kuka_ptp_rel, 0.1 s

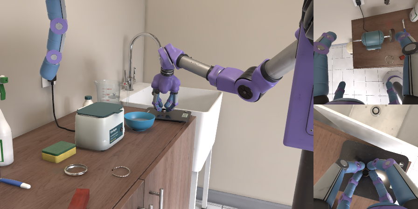R joints 37 35 62 160 107 -35, 669 -670 47, 17 -30 -94, -94 24 -24, 20, tips 0 -17 177, 18 0 176, 4 22 179, -24 -4 179. L joints 21 120 133 -105 83 -28, 471 416 425, 49 18 -85, 64 -74 21, 195, tips 0 110 179, 110 0 179, 0 -110 179, -110 0 179. Camera 95 673 442, 40 -88 -26, -90 -43 5

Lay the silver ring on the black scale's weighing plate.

R: PTP_REL {A1 -0.03, A2 -0.01, A3 -0.02, A4 0.03, A5 -0.06, A6 0.04}
R: GRIP(5.9)
L: PTP_REL {A1 -0.06, A2 0.13, A3 -0.02, A4 0.13, A5 -0.16, A6 0.05}
